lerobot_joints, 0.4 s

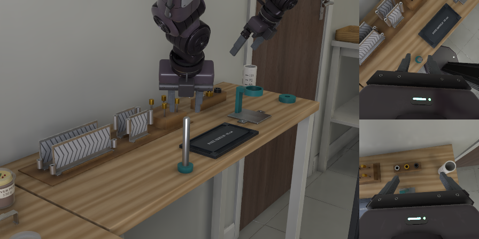R joints -15 68 -20 120 -24 -43 -93, 442 -309 188, 58 -3 -82, -5 -100 0, 110. L joints -18 80 -36 128 -20 -20 -132, 298 200 159, 31 -40 -86, -80 -61 0, 45. Torso joints 917. Base. Camera -309 1037 503, 56 -75 -34, -80 -60 2
{"right_j1.pos": -14.6, "right_j2.pos": 68.0, "right_j3.pos": -20.0, "right_j4.pos": 119.6, "right_j5.pos": -23.6, "right_j6.pos": -43.3, "right_j7.pos": -93.2, "right_grip.pos": 100, "left_j1.pos": -17.8, "left_j2.pos": 79.9, "left_j3.pos": -35.5, "left_j4.pos": 128.2, "left_j5.pos": -19.7, "left_j6.pos": -20.5, "left_j7.pos": -132.4, "left_grip.pos": 41, "t1.pos": 916.7, "forward.pos": 0.0, "left.pos": 0.0, "turn_left.pos": 0.0}

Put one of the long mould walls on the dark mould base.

{"right_j1.pos": -14.6, "right_j2.pos": 68.1, "right_j3.pos": -20.0, "right_j4.pos": 119.6, "right_j5.pos": -23.6, "right_j6.pos": -43.3, "right_j7.pos": -93.2, "right_grip.pos": 100, "left_j1.pos": -18.1, "left_j2.pos": 80.7, "left_j3.pos": -33.7, "left_j4.pos": 130.4, "left_j5.pos": -15.3, "left_j6.pos": -27.9, "left_j7.pos": -119.1, "left_grip.pos": 22, "t1.pos": 916.7, "forward.pos": -0.1, "left.pos": 0.0, "turn_left.pos": 0.0}
